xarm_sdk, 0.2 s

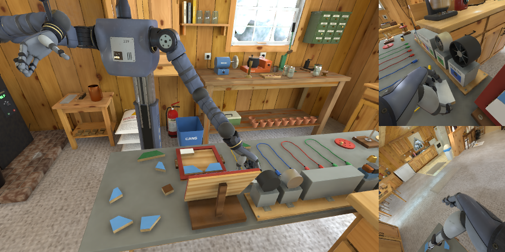R 530 -55 1310, 53 67 -52, 71 -69 -17, 96, tips 15 -12 123, 21 106 124, 4 106 125, -13 107 122, -28 104 102. L 458 649 848, 43 2 -90, 3 -100 0, 40, tips 15 -9 125, 15 -84 124, 6 -44 71, -10 -40 63, -21 -39 57. Base. Camera 1040 457 1428, -85 -10 -51, -13 99 2
right.set_servo_cartesian([530.5, -54.7, 1310.1, -162.0, -57.1, 30.6])
right.set_gripper_position(850)
right.move_thumb(14.9, -12.1, 123.1)
right.move_index(21.1, 105.6, 124.2)
right.move_middle(3.9, 106.3, 125.3)
right.move_ring(-12.6, 106.7, 121.6)
right.move_little(-28.2, 104.3, 102.2)
left.set_servo_cartesian([458.1, 648.8, 848.0, -179.9, -25.6, 1.8])
left.set_gripper_position(352)
left.move_thumb(15.0, -9.2, 124.7)
left.move_index(15.1, -84.2, 124.1)
left.move_middle(6.1, -43.7, 70.7)
left.move_ring(-9.9, -40.0, 62.6)
left.move_little(-20.9, -39.5, 56.8)
base.move(0.0, 0.0, 0.0)

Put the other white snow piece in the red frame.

right.set_servo_cartesian([530.2, -55.2, 1310.3, -162.1, -57.2, 30.7])
right.move_thumb(14.9, -12.0, 123.1)
left.set_servo_cartesian([428.2, 619.9, 856.6, -179.9, -25.5, 4.2])
left.set_gripper_position(221)
left.move_thumb(16.0, -18.3, 123.5)
left.move_index(16.0, -74.5, 122.4)
left.move_middle(6.1, -43.7, 68.3)
left.move_ring(-10.0, -40.0, 59.8)
left.move_little(-20.4, -39.5, 54.9)
base.move(-0.1, 0.0, 0.0)
